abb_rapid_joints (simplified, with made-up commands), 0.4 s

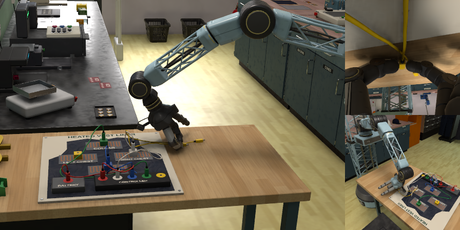R joints 17 71 1 57 -7 85 91, 743 -235 867, -55 6 -83, -24 -97 9, 11, tips 0 -18 157, 30 125 156, 0 16 160, -30 124 157. Torso joints 591. Base. Camera 1180 1562 1701, -20 -91 -36, -98 20 4
MoveAbsJ [17.2,71.3,0.9,57.3,-6.5,84.9,91.3], v10, fine, tool0;
g_MoveTo 11.4;
Set_thumb [0.0,-18.4,156.7];
Set_index [30.3,125.4,156.4];
Set_middle [0.0,16.3,160.1];
Set_ring [-30.3,124.3,157.3];
Set_torso [590.8];
Set_base [0.0,0.0,0.0];

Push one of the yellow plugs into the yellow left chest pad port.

MoveAbsJ [17.2,71.5,0.8,57.3,-6.5,84.6,91.4], v10, fine, tool0;
g_MoveTo 0.0;
Set_thumb [0.0,-10.7,154.1];
Set_index [30.3,121.3,160.4];
Set_middle [0.0,2.1,153.7];
Set_ring [-30.3,121.3,160.3];
